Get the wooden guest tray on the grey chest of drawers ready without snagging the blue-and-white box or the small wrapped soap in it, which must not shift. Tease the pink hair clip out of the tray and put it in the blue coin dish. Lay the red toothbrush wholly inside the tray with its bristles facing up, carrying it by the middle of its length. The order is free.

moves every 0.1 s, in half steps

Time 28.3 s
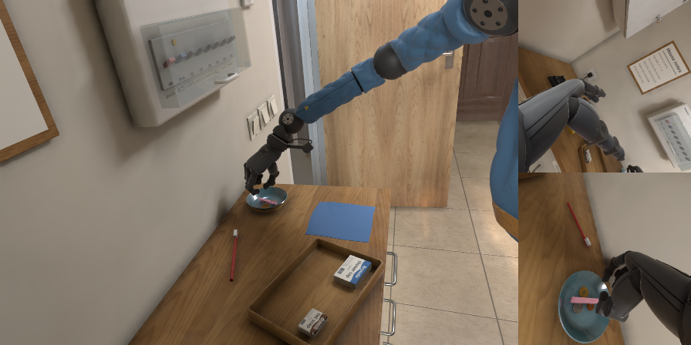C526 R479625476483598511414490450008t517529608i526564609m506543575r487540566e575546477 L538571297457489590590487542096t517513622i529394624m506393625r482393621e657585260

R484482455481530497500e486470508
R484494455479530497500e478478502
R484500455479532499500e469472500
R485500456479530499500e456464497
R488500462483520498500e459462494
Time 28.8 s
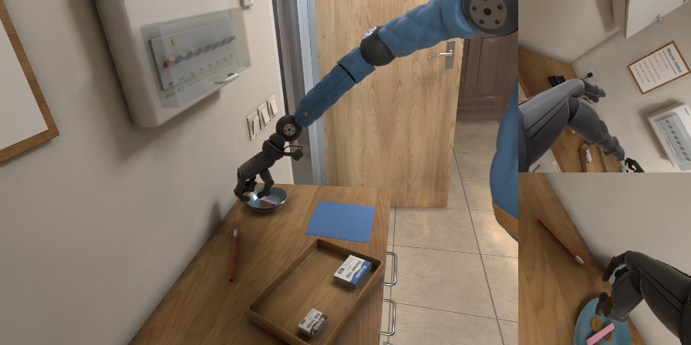C526 R474624463486599497404485477010t517528608i526565609m506543575r487540566e567536478 L538571297457489590590487542096t517513622i529394624m506393625r482393621e657585260

R494498477491512498500e459464494
R502498491494508500500e469466492
R502496491494506500500e475472490
R503500489496506499500e476480494
R501498496496508501500e478480493
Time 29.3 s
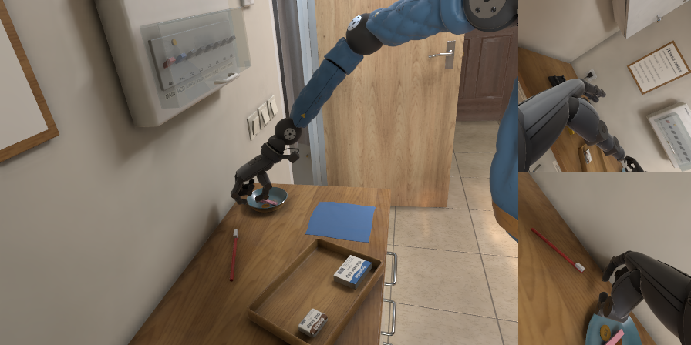C526 R473625460486599492402485485010t517528608i526565609m506543575r487540566e558528476 L538571297457489590590487542096t517513622i529394624m506393625r482393621e657585260

R501498496496508499500
R502498491496508499500
R500502485495510497500
R494500477491518498500
R490500468487524499500
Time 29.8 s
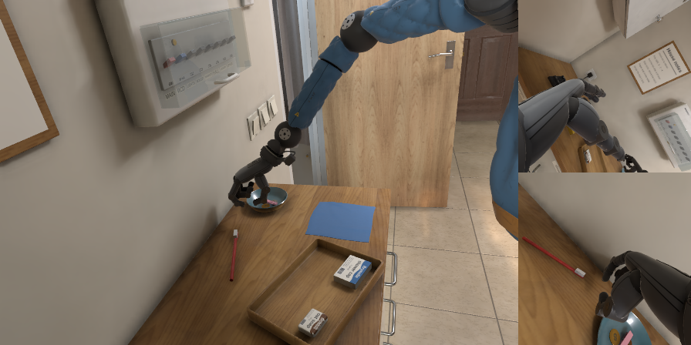C526 R472625456485598487401485498010t517528608i526565609m506543575r487540566e555526475 L538571297457489590590487542096t517513622i529394624m506393625r482393621e657585260

R489502464483528498500
R489504459481530497500
R486504454479532497500
R483504451479530499500
R483504449483524498500
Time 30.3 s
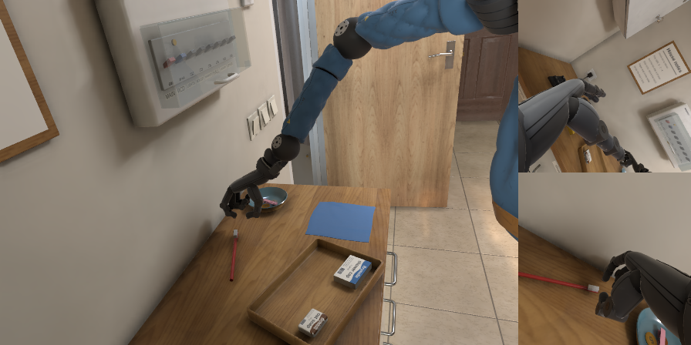C526 R467627444482595474404489527010t517528608i526565609m506543575r487540566e550528471 L538571297457489590590487542096t517513622i529394624m506393625r482393621e657585260

R484502448487520497500
R486500454494512500500
R489500464
R494500479
R498498492
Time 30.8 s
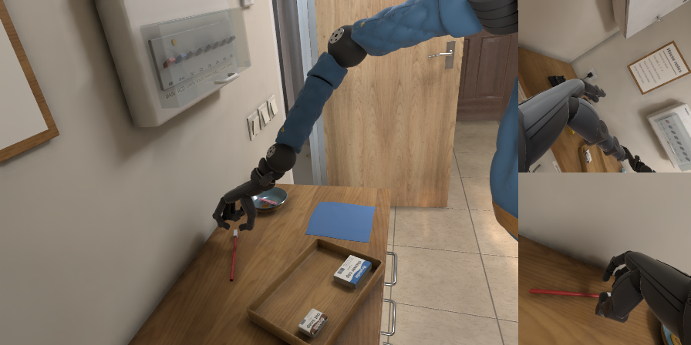C526 R463628435481594471407491534010t517528608i526565609m506543575r487540566e546532466 L538571297457489590590487542096t517513622i529394624m506393625r482393621e657585260

R501496496
hold
hold
hold
R500504484498500494500
R498512468499500488500
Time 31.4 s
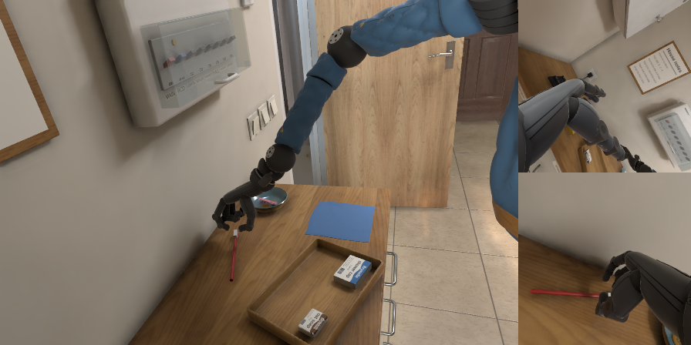C526 R463628433482594470406493535010t517528608i526565609m506543575r487540566e545532465 L538571297457489590590487542096t517513622i529394624m506393625r482393621e657585260

R496518460499500482500
R494522460501500479500e468510463
R496528468502500483500
R500532477501500489500
R501526489
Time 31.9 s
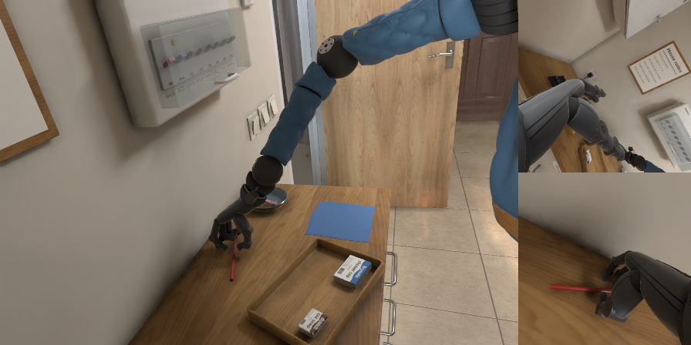C526 R462636424497596471406507534010t517528608i526565609m506543575r487540566e537536456 L538571297457489590590486541096t517513622i529394624m506393625r482393621e657585260

R503520495
R504508499
R504500499
hold
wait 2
R502498499t500503500i500497500
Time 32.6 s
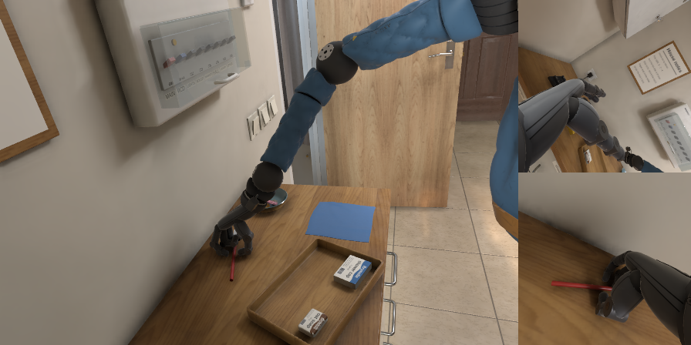C526 R462639424497596471406507534010t517528608i526565609m506543575r487540566e537538454 L538571297457489590590487542096t517513622i529394624m506393625r482393621e657585260

Rt500505500i500495500
Ri500495500
Ri500495500
Ri500495500
Ri500495500
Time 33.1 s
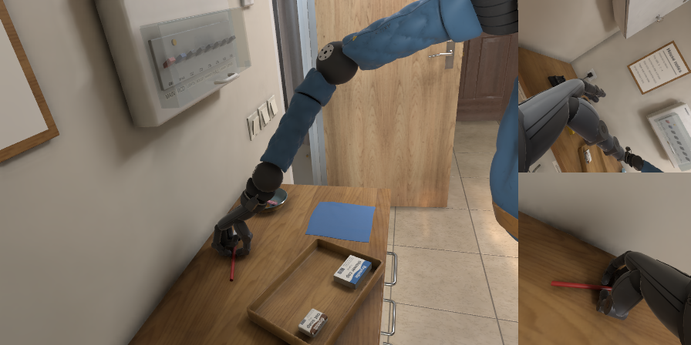C526 R462639424497596471406507534001t518533608i525558609m506543575r487540566e537538454 L538571297457489590590487542096t517513622i529394624m506393625r482393621e657585260

Rt500502500i500495500
Rt500503500i500495500
Rt500504500i500495500
Rt500500499i500499499
Rt501504498i500496497m500500499r500500499
Rt501508496i499492494m500500497r500500497
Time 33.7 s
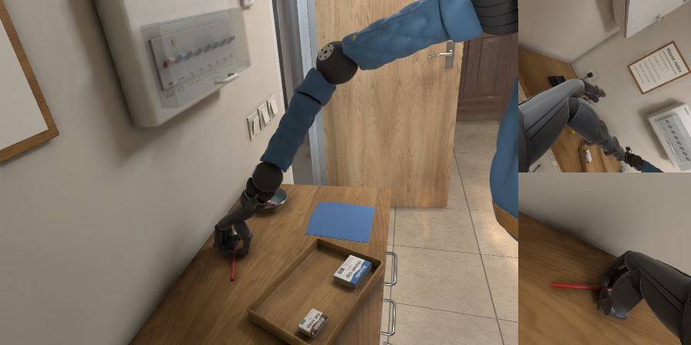C526 R462639424497596471406508535000t518534607i525553609m506543575r487540566e537538454 L538571297457489590590487542096t517513622i529394624m506393625r482393621e657585260

Ri500493495
R504488499t501510496i499492495m500500497r500500497
R504476499t501506497i500494497m500500497r500500497
R502460499500502500500t501505498i499495498m500500497
R505450497500504500500m500500497r500500497
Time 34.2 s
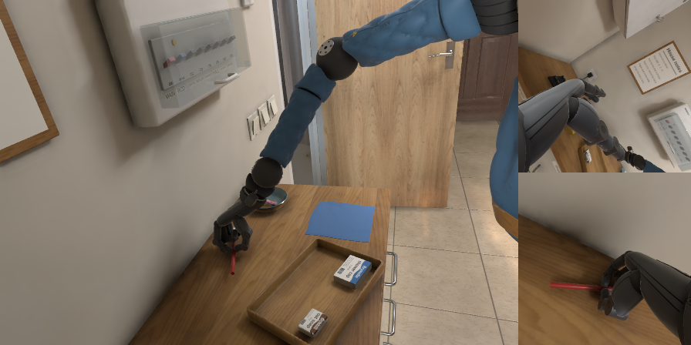C526 R462635424497596471407508535000t517535607i524553609m506543570r487540561e537535457 L538571297457489590590487542096t517513622i529394624m506393625r482393621e657585260

R517440487499510502500m500500497r500500497
R534436479498516507500m500500497
R549452467497522513500i500495497m500500497r500501498
R561472457497526519500t502507497i499494496m500500497e514500515
R566488452495528522500t502508496i499493495m500501498r500501499e504512501
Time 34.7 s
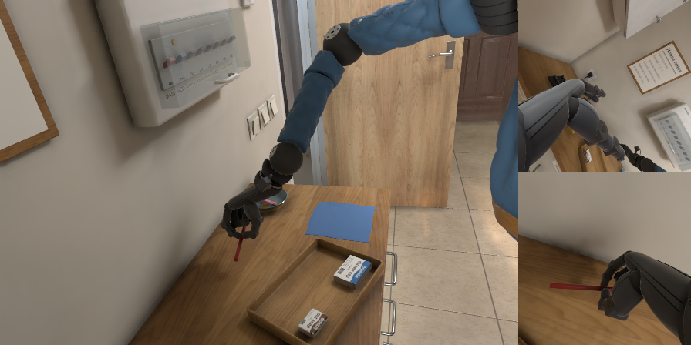C526 R471623417483594471413500550000t517535607i524553609m506543565r487541558e543530464 L538571297457489590590487541096t517513622i529394624m506393625r482393621e657585260

R566494450495528520500t502509496i499492495m500501498r500501499
R569498447497530511500t502510495i499491494m500501499r500501499
R569498447501532502500t503511495i499490493r500501499
R566498450501532489500
R562500453499528480500
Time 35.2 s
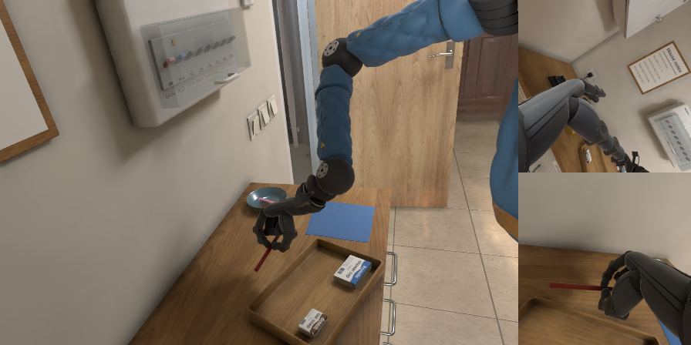C526 R488622403469592476431496573000t516536607i524553609m506545564r486543557e540538459 L538571297457489590590487541096t517513622i529394624m506393625r482393621e657585260

R558504454496526478500
R557510456497524480500t503509496i499491494e479522460
R553514457496522485500t503508496i500492495
R548516463497518490500t502504498i499495497m500501499
R539516473499510496500
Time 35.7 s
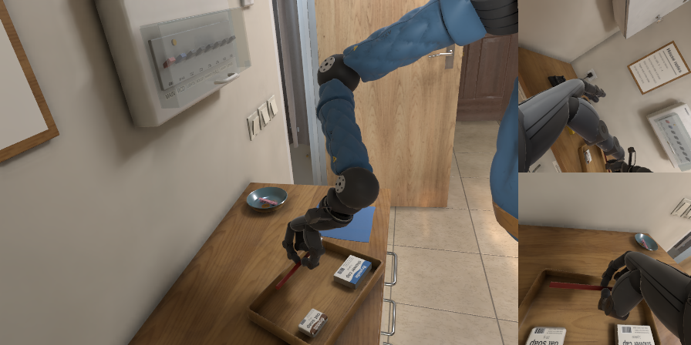C526 R503625392479595479449508586000t517536607i524553609m506545564r486543557e536545449 L538571297457489590590487542096t517513622i529394624m506393625r482393621e657585260

R526512481499504498500
R516506490500502500500t502505498
R507502496500502500500
hold
R502498499
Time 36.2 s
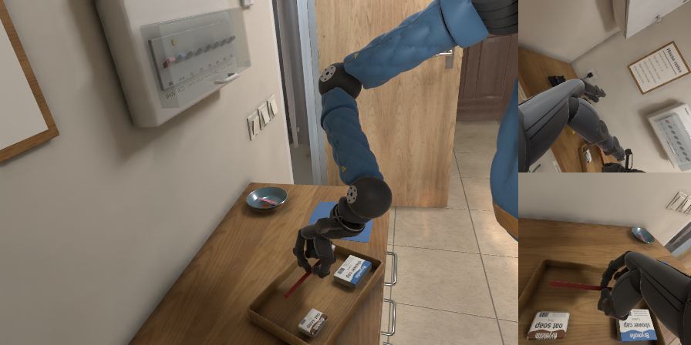C526 R507628389479596479451508587000t517535607i524553609m506546563r486543557e536548446 L538571297457489590590487542096t517513622i529394624m506393625r482393621e657585260

hold
hold
R502512501
R502526501
R502534499
R502534499e511526493
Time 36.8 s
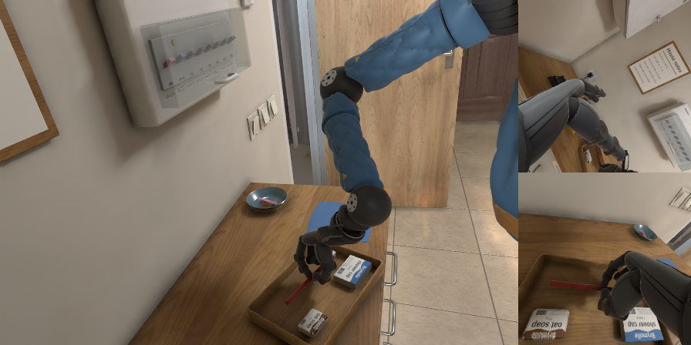C526 R507633389479596479451508587000t517535607i524553609m506546563r486543557e537551445 L538571297457489590590487542096t517513622i529394624m506393625r482393621e657585260

R502526501e514526496
R502516501t502504499i500496498e512518497
R502506499t501501499i500499499e508510498
Rt500499500i500501500e501504498
Rt500499500i500501500
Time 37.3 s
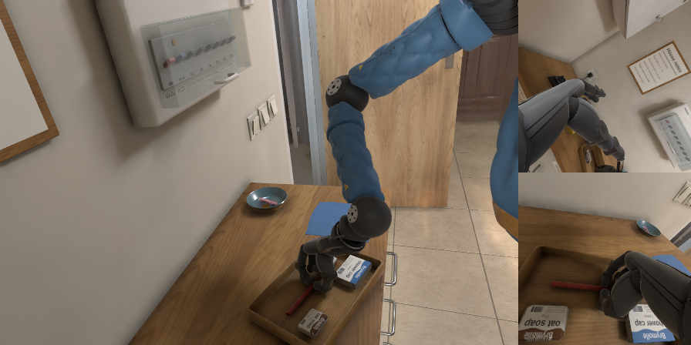C526 R507638389479596479451508587000t517534608i524553609m506546563r486543557e539555444 L538571297457489590590487542096t517513622i529394624m506393625r482393621e657585260

Rt500498500i500502500
Rt500497500i500503500
Rt500494500i501507500m500499502r500499502
Rt500497500i501507500m500498506r500499505
Rt500499500m500498507r500498506
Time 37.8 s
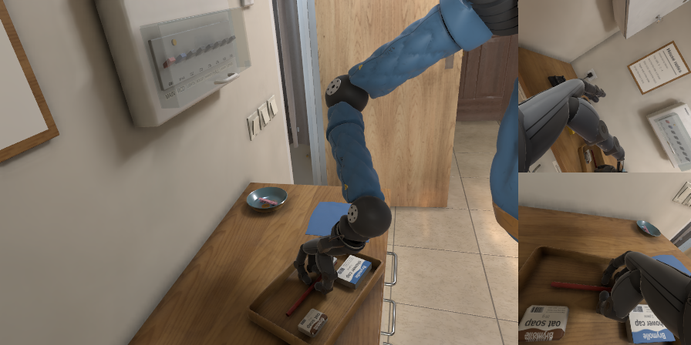C526 R507637389479596479451508587006t517529608i525560609m506544565r487542558e539555444 L538571297457489590590487542096t517513622i529394624m506393625r482393621e657585260

Rt500501500m500499507r500498506
Rm500500506r500499505
Rm500500505r500500504
hold
hold
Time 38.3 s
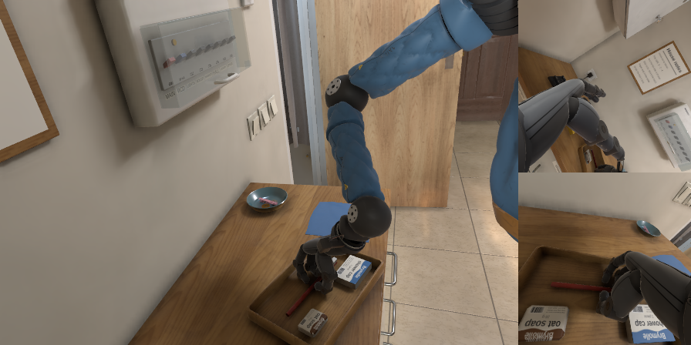C526 R507637389479596479451508587006t517530608i525562609m506543574r487540566e539555444 L538571297457489590590487542096t517513622i529394624m506393625r482393621e657585260

R502486501
R502470501
R502454501
R503442503502500501500t500498500i500503500
R505430517506500507500t500492501i501509500
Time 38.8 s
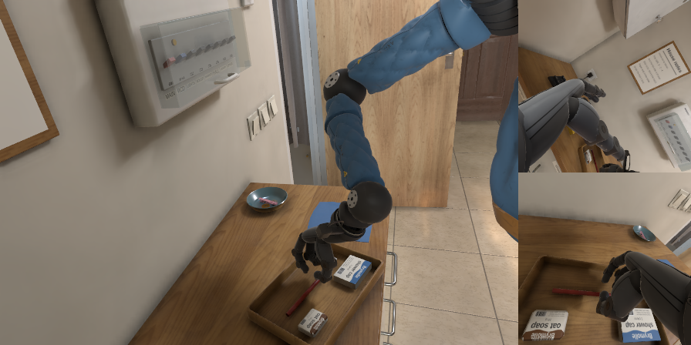C526 R507629390479596480451507587006t517530608i525562609m506543575r487541566e539551447 L538571297457489590590487541096t517513622i529394624m506393625r482393621e657585260

R511426534509502510500t500488500i501514500
R514434554512502513500t500486504i501517505
R518446568515502517500t500486507i501512507e512464540
R517458566514504515500t500490507i501508507
R514466554509504512500i500504504
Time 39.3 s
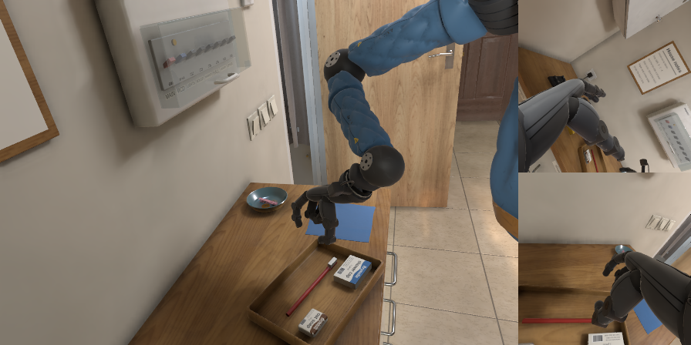C526 R509612405466594491453492588034t517512614i527582616m506543575r487541566e541542457 L538571297457489590590487541096t517513622i529394624m506393625r482393621e657585260

R513476542506502507500t500496502
R510480530505500505500t500498501
R505488517
hold
hold
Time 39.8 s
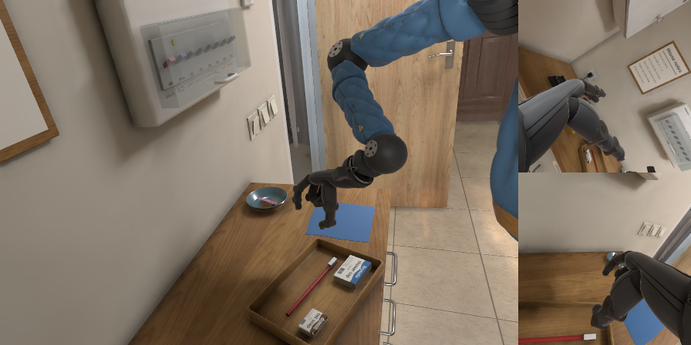C526 R511609412463593494454487588039t517508616i527584618m506543575r487541566e544538462 L538571297457489590590487541096t517513622i529394624m506393625r482393621e657585260

hold
hold
hold
hold
hold
